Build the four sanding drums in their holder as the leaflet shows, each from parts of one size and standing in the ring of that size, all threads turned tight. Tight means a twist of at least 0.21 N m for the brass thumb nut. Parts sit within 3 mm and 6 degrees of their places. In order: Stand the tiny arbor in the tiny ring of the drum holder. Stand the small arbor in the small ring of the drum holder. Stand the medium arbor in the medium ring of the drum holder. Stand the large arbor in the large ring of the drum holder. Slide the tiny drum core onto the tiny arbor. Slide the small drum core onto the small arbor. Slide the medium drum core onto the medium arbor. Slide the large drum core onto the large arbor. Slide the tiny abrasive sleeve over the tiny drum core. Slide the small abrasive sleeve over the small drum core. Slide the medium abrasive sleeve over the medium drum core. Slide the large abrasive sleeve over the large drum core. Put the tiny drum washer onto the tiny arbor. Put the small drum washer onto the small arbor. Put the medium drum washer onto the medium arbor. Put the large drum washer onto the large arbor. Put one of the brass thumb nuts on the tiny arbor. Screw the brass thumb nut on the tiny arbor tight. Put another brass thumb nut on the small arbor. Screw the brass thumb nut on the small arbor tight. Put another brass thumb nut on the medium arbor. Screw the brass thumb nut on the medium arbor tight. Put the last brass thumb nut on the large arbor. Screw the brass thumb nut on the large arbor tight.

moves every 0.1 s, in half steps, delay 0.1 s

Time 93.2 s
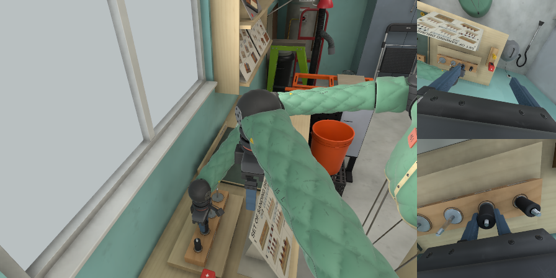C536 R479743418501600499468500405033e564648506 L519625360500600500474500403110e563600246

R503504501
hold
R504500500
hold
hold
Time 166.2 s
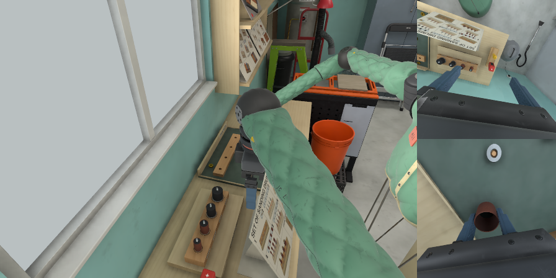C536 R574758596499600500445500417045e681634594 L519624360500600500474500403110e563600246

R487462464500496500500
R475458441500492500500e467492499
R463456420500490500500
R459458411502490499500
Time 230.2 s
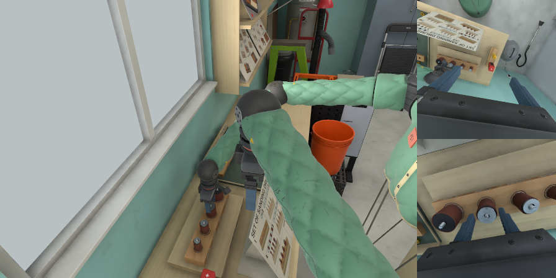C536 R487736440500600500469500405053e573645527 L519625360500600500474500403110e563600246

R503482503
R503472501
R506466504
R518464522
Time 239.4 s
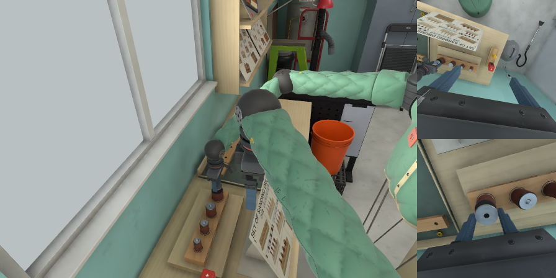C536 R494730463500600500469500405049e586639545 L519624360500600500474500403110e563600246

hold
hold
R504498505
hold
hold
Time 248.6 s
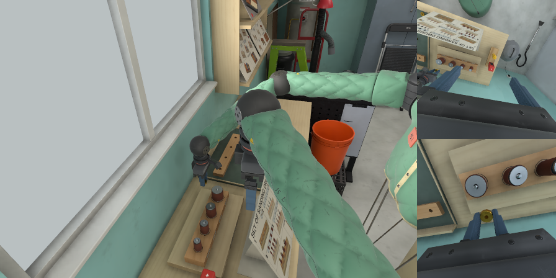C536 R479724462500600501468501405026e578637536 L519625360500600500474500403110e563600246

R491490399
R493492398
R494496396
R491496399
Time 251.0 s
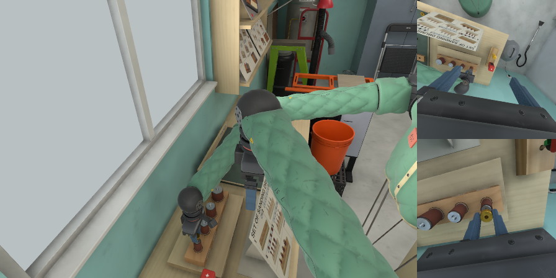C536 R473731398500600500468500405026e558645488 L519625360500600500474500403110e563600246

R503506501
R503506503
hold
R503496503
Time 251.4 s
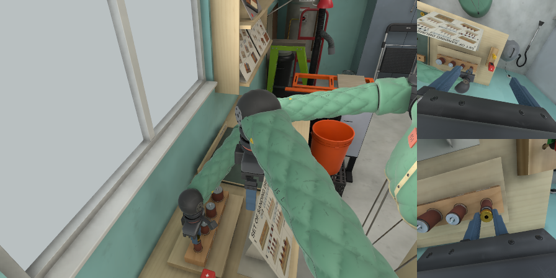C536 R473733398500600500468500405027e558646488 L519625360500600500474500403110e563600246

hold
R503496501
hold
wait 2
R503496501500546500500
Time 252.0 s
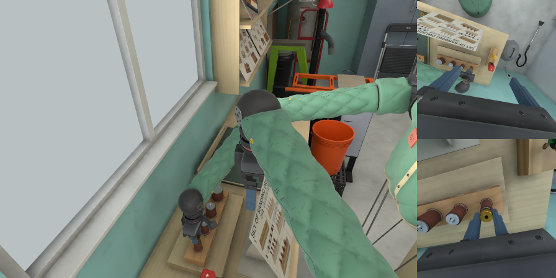C536 R473733398500600500468500405026e558646488 L519625360500600500474500403110e563600246

R503496501500592500500
R503496501500610500500
R503496501500608500500
R503496501500608500500
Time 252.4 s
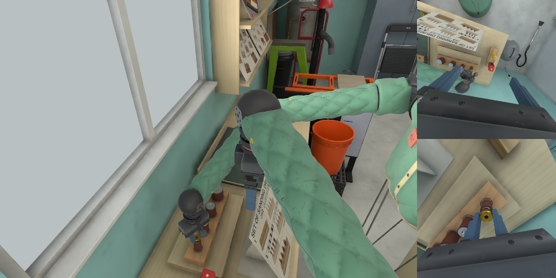C536 R473733398500600500417500445026e559647488 L519625360500600500474500403110e563600246

R503496501500608500500
R503496501500610500500
R503496501498608501500
R503496501498610501500
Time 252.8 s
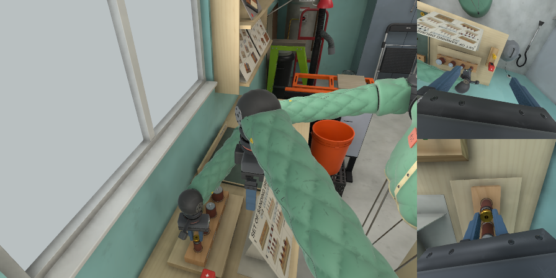C536 R473733398500600500403500524026e559649488 L519625360500600500474500403110e563600246

R503496501500608500500
R503496501500610500500
R503496501500610500500
R503496501500610500500
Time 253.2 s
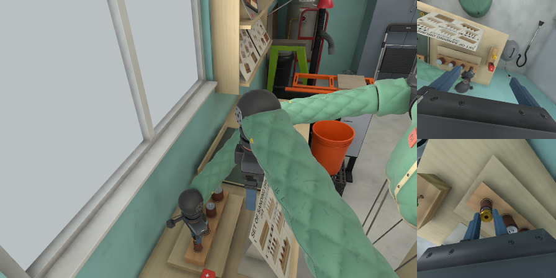C536 R473733398500600500452500588026e560651488 L519624360500600500474500403110e563600246

R503496501500610500500
R503496501500610500500
R503496501501610502500
R503496501501608502500
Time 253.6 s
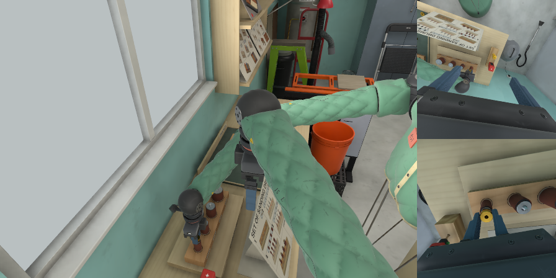C536 R473733398500600500533500594026e560653488 L519625360500600500474500403110e563600246

R503496501500610500500
R503496501500610500500
R503496501500608500500
R503496501500610500500
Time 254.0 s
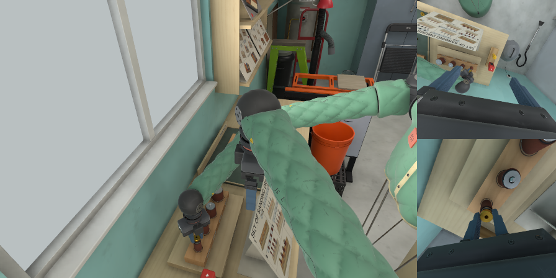C536 R473733398500600500592500539026e561656488 L519625360500600500474500403110e563600246

R503496503500608500500
R503496503500606500500e506536473
R503496501500570500500
hold
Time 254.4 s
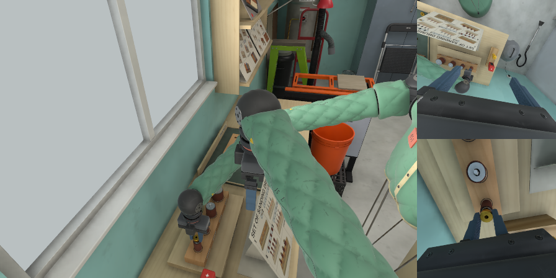C536 R473733398501600500593500463027e562661487 L519625360500600500474500403110e563600246

hold
hold
R503496501501502502511
hold
R503496503498500501500
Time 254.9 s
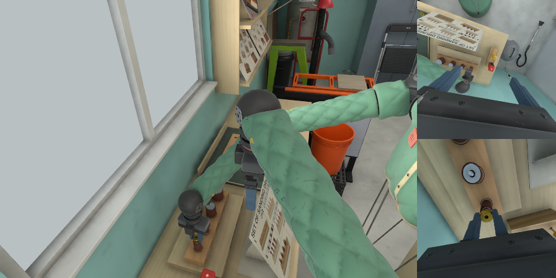C536 R473733398500600501591500459026e563662487 L519625360500600500474500403110e563600246

hold
R503498501500478500500
R503496501500436500500
R503496501500402500500
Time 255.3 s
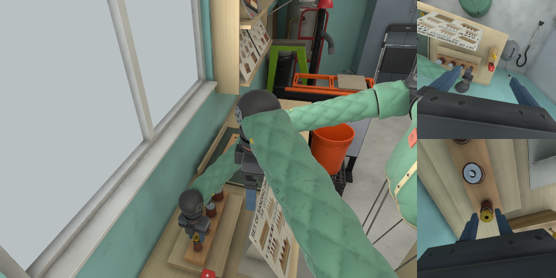C536 R473733398500600500592500460037e563662487 L519625360500600500474500403110e563600246

R503496501500392500500
R503496501500392500500
R503496503500390500500
R503496501500392500500
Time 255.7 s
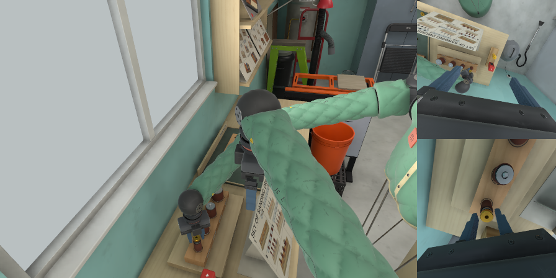C536 R473733398500600500591500541037e562658488 L519625360500600500474500403110e563600246

R503496501500390500500
R503496501498388501500
R503496501498390501500
R503496503500392500500
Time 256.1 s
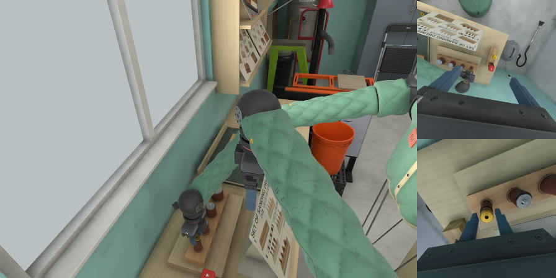C536 R472733398500600500531500595037e561655488 L519625360500600500474500403110e563600246

R503496501500392500500
R503496501500390500500
R504496500500392500500
R504496500500392500500
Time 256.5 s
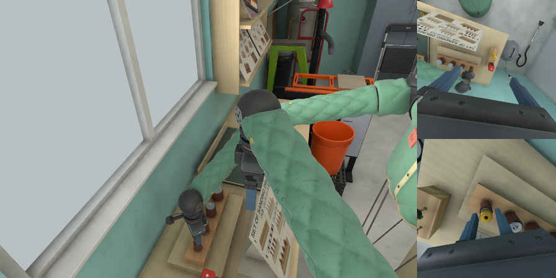C536 R472733398500600500451500587037e560652488 L519625360500600500474500403110e563600246

R503496503500392500500
R502496504500390500500
R503496501500392500500
R504496500500392500500
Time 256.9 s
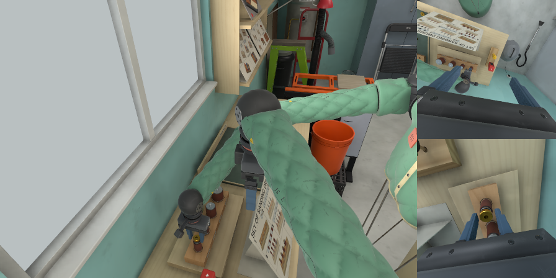C536 R473733398500600500405500532037e559649488 L519625360500600500474500403110e563600246

R503496501500390500500
R503496503500390500500
R503496501500392500500
R503496501500390500500
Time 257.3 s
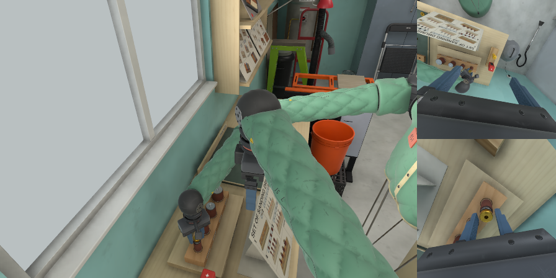C536 R473733398500600500417500444037e559647488 L519625360500600500474500403110e563600246

R503496501499390498500
R503496503499390498500
R503496503500406500463
R503496501500446500500
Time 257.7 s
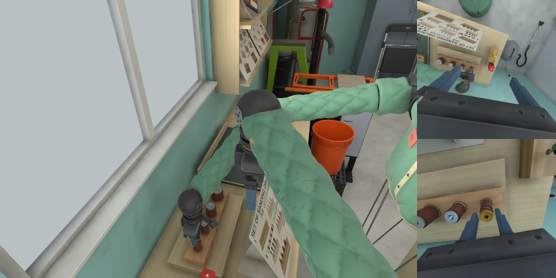C536 R473733398501600500476500403037e558646487 L519625360500600500474500403110e563600246

R503496501500482500500
hold
R503498501498514501500
R503498501498556501500
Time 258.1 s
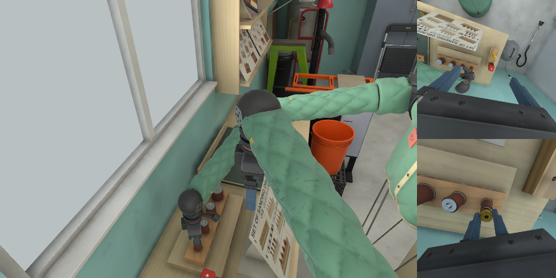C536 R473733398501600500511500401026e558645487 L519625360500600500474500403110e563600246

R503498501500594500500
R503498501500608500500
R503498501501610502500
R503498501501612502500
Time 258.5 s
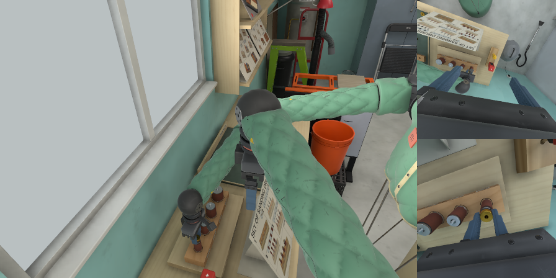C536 R473733398501600500453501412026e558646487 L519624360500600500474500403110e563600246

R503498501498610501500
R503498501498608501500e504526483
R503498501501610502500
R503498501501612502500
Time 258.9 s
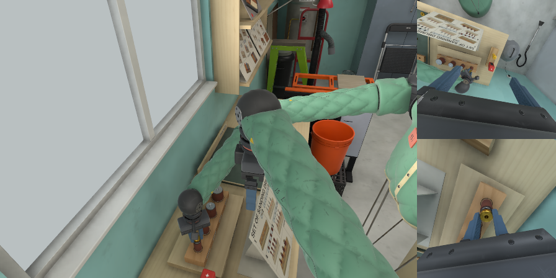C536 R473733398501600500406501466026e559648488 L519624360500600500474500403110e563600246

R503498501498608501500
R503498501498612501500
R503498501501612502500
R503498501501608502500
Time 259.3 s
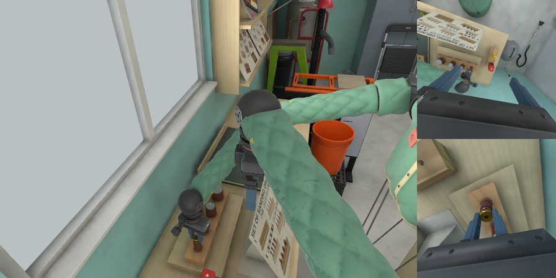C536 R473733398500600499418501557026e560651488 L519625360500600500474500403110e563600246

R501498502500610500500
R501498502500610500500
R503498501501608502500
R503498501501610502500
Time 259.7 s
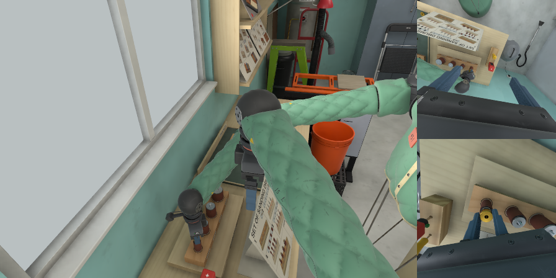C536 R473733398501600500487500599026e560653488 L519625360500600500474500403110e563600246

R501498502500612500500
R501498502500608500500
R503498501501610502500
R503498501501608502500
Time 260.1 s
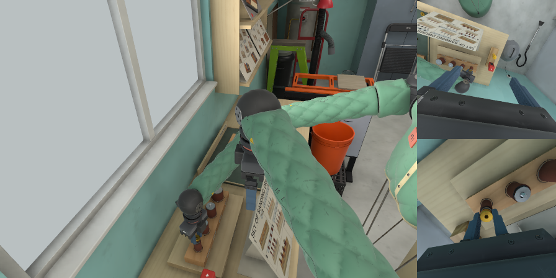C536 R473733398500600500565500576026e561656488 L519624360500600500474500403110e563600246

R503498501500608500500
R502498504500610500500
R503498501500610500500e509546470
R503498501500604500500e522582460
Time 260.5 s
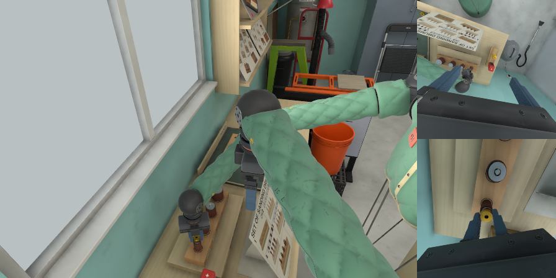C536 R473733398500600500600500503026e562660488 L519625360500600500474500403110e563600246

R503498501500566500500e521570463
R503498503500524500500
hold
hold
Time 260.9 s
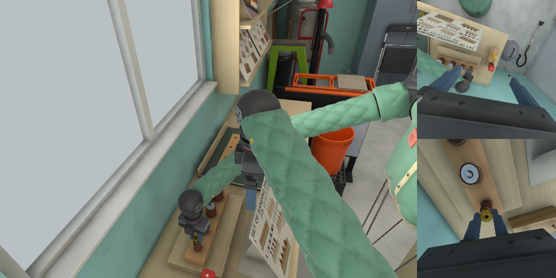C536 R473733398500600500589500455026e566672485 L519624360500600500474500403110e563600246

R503498503500500500511
hold
hold
R503496501
R503494501500474500500
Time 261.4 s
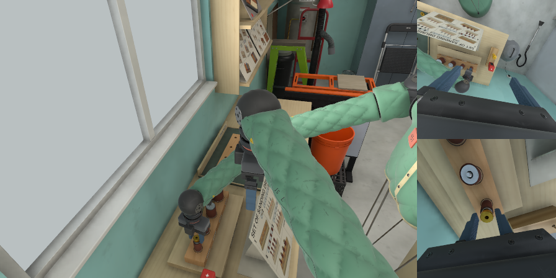C536 R473734398500600500589500455037e566672485 L519625360500600500474500403110e563600246

R503496501500430500500
R503496501501400502500
R504496500500390500500
R503494501500390500500
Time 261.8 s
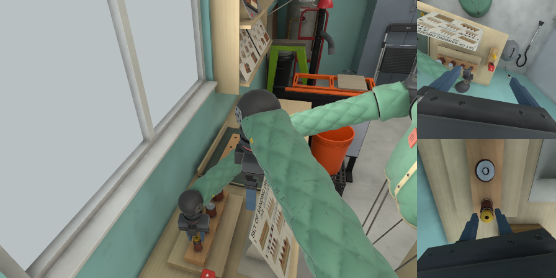C536 R473734398500600500600500499037e565669486 L519625360500600500474500403110e563600246

R503496501498388501500
R503498501500390500500
R503496501500388500500
R504496498500388500500
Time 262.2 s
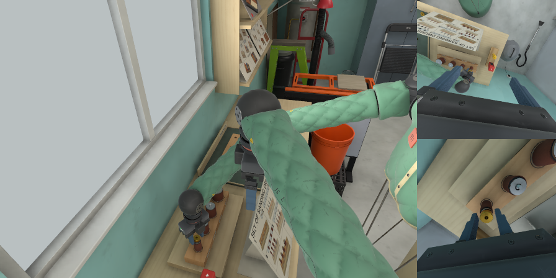C536 R472734398500600500568500573037e563663487 L519625360500600500474500403110e563600246

R503496501500390500500
R503494501500392500500
R503496503500390500500
R503496503500390500500
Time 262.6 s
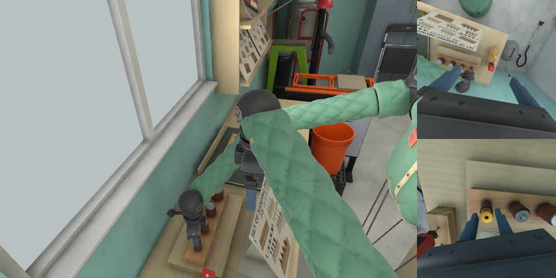C536 R473734398500600500489500599037e562659487 L519625360500600500474500403110e563600246

R503496501500392500500
R503496501497390499500
R503496501499390498500
R503496503500390500500
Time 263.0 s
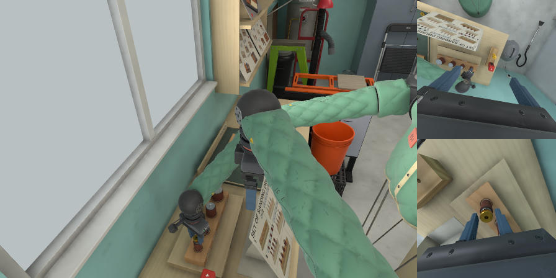C536 R473734398500600500419500559037e561655488 L519625360500600500474500403110e563600246

R504494500500390500500
R503496503500394500500
R503496501498392501500
R503496501498394501500
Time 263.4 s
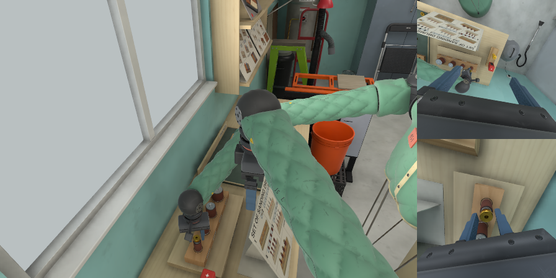C536 R473733398500600500402500480037e560652488 L519625360500600500474500403110e563600246

R503496501500394500500
R503496501500394500500e495506474
R503496501500396500500
R503498503500396500500
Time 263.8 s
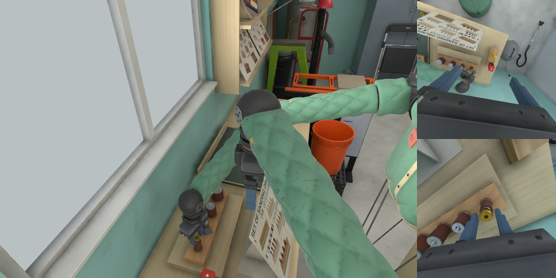C536 R473733398500600500447500415037e559650488 L519624360500600500474500403110e563600246

R503496501500394500500
R503498501500396500500
R503496501500394500463
R503496503500424500500
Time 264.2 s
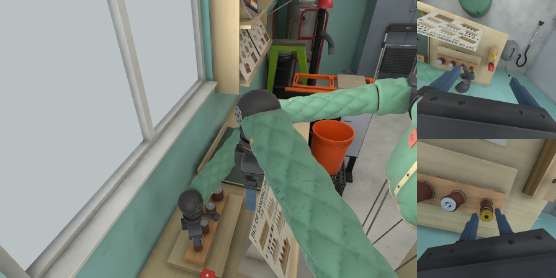C536 R473734398500600500524500403037e559648487 L519625360500600500474500403110e563600246

R503496503500470500500
hold
R503496501
R503496501500534500500
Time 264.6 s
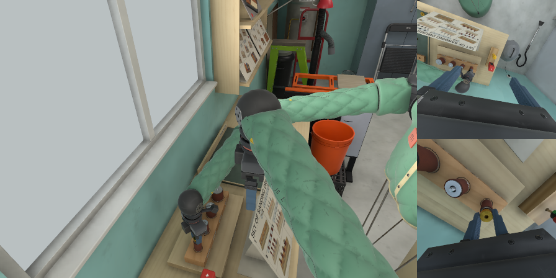C536 R473733398500600500555500416027e559647487 L519625360500600500474500403110e563600246

R503496501500578500500
R503496503500602500500
R503496503501608502500
R503496501501606502500
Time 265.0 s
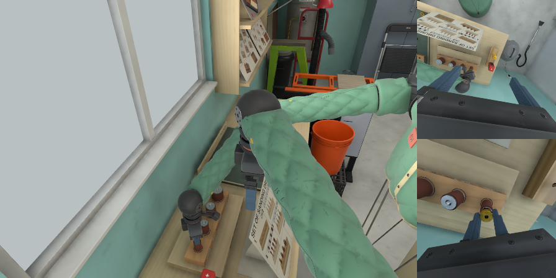C536 R473734398501600500509500400027e559648487 L519625360500600500474500403110e563600246

R503496501500608500500
R503496501500610500500
R503496501498610501500
R503496501499608503500e503528481
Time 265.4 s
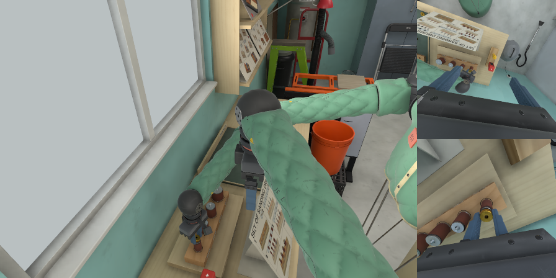C536 R473734398501600500433501426027e559650487 L519624360500600500474500403110e563600246

R503496501501612502500
R503496501500606500500
R503496501498608501500
R503496501501608502500
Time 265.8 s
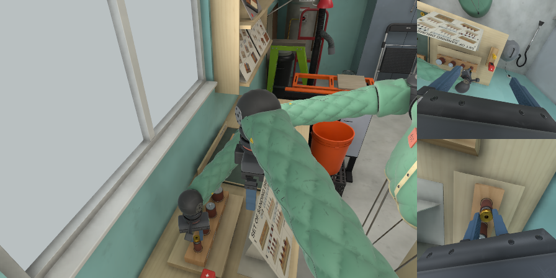C536 R473734398501600500400501499027e560654488 L519624360500600500474500403110e563600246

R503496501501608502500
R503496501501610502500
R503496501500610500500
R503496501500610500500
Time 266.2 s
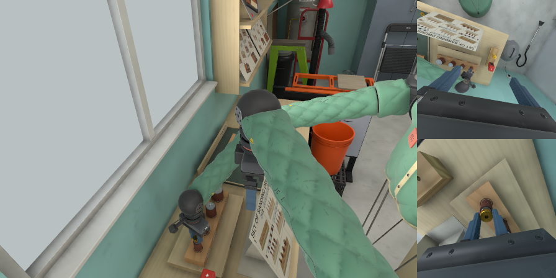C536 R473734398500600500431500572027e561656488 L519625360500600500474500403110e563600246

R503498501501608502500
R501498502501608502500
R501498502500610500500
R503498501500610500500
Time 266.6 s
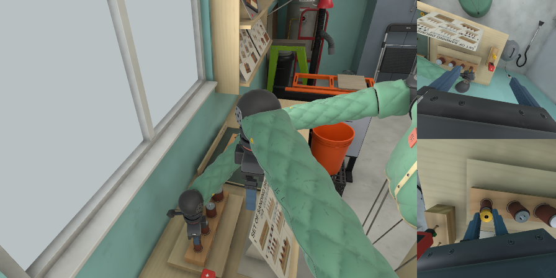C536 R473734398500600500506500600027e562660488 L519624360500600500474500403110e563600246

R503498501501608502500
R503498501501608502500
R503498501500608500500e506530473
R503498501498610501500
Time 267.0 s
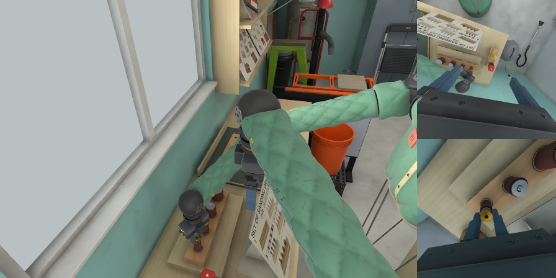C536 R473734398500600501578500563027e563664487 L519625360500600500474500403110e563600246

R503498503499608503500
R503498503500606500500
R503498501500606500500
R503498501500576500500
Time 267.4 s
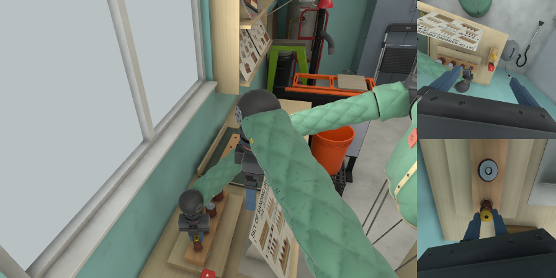C536 R473734398500600500599500485027e565669486 L519624360500600500474500403110e563600246

R503498501500532500500
hold
hold
R503496503500500500511
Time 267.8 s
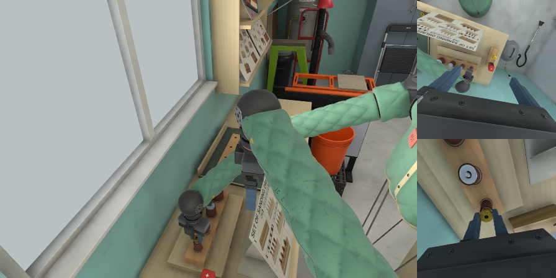C536 R473734398500600500588500453027e566671485 L519625360500600500474500403110e563600246

hold
hold
hold
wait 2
R503496501500486500500
